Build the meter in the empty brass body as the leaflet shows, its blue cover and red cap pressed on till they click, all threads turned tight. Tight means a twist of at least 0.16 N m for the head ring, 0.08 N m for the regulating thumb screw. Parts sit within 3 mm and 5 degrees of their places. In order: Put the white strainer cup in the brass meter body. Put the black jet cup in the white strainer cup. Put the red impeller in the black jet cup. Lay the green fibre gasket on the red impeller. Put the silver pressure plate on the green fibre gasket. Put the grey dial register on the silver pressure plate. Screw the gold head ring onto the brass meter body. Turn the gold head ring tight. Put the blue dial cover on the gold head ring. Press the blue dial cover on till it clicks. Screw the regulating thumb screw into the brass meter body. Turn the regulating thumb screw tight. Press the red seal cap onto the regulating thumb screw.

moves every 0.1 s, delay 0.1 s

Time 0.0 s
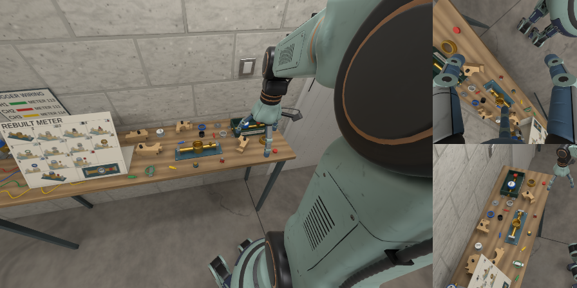C547 R542601347500600499418500442142t500418647i571541647m429541647e538511265

hold
B503502495
B510506483
B519512468
B528517453
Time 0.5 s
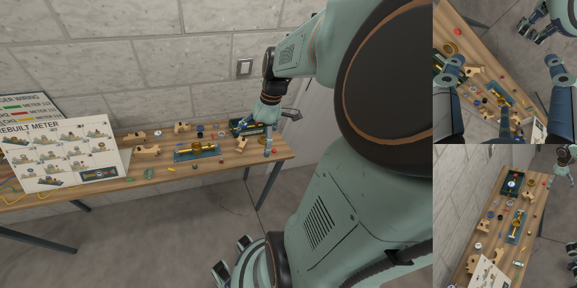C547 R542601347500600500418499442142t500418647i571541647m429541647e538511265

B536521441
B541523433
B543524430
B542523432
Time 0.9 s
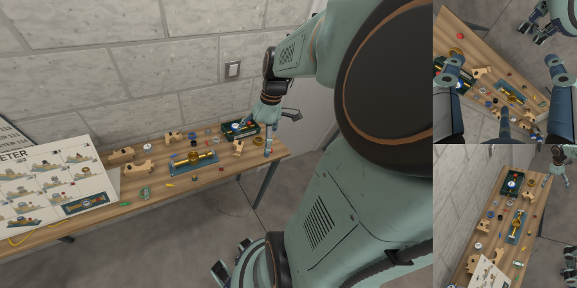C547 R542601347500600499418499442142t500418647i571541647m429541647e538511265

B538521437
B531518447
B524514459
B515509475
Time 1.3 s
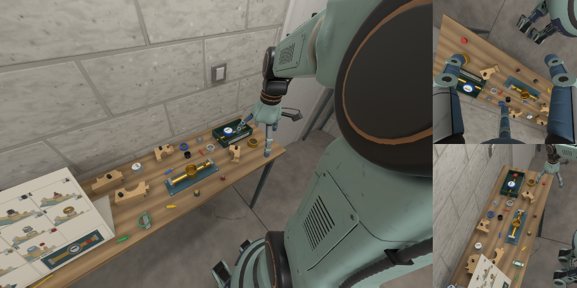C547 R542601347500600499418500442142t500418647i571541647m429541647e540511264

hold
hold
hold
hold
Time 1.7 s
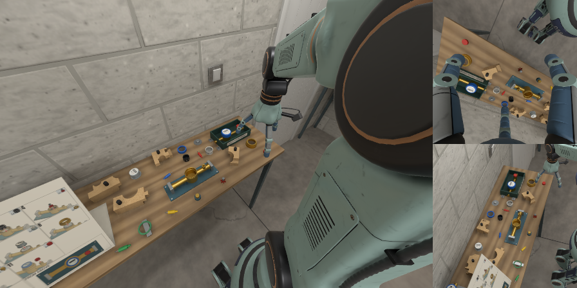C547 R542601347500600499418500442142t500418647i571541647m429541647e537511265

hold
hold
hold
R499501501t500501500i499500500m501500500
